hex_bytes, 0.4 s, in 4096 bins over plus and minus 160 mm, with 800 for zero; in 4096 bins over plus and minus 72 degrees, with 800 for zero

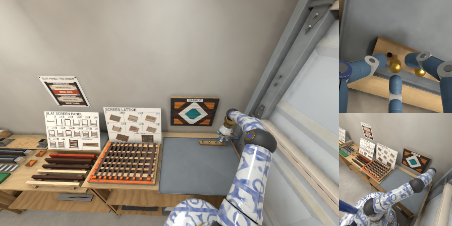R 407 690 579, 0 100 0, -99 0 16, 28, tips 0 -22 147, 19 11 147, -19 11 147. Base. Camera 748, 0 60 80, 100 0 0

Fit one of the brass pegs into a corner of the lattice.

8047FD828800800800D158008197FE7EA7FB7FE8107FB7FE800800800
